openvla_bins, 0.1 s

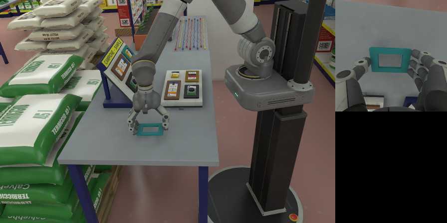R -77 62 1208, 5 83 55, -100 1 7, 104, tips 0 -67 176, 30 60 178, 0 61 178, -30 61 178. Base. Camera 773, -7 -83 -55

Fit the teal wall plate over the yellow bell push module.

132 112 140 126 118 121 150 128 128 128 128 128 128 128 128 128 128 128 128 128 128 128
